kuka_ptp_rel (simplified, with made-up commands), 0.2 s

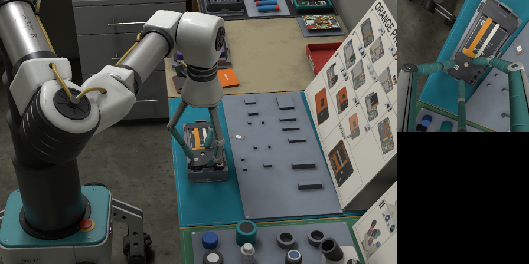R joints 40 61 -66 132 58 -89 64, 398 -241 40, 0 0 -100, 100 4 0, 44, tips 0 -24 199, 28 14 199, -27 12 199. Torso joints 390. Base. Camera 343 -1325 958, 3 78 -62, 100 -5 0

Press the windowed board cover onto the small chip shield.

PTP_REL {A1 -0.17, A2 -0.08, A3 -0.11, A4 -0.23, A5 -0.25, A6 0.20, A7 -0.10}
GRIP(28.7)
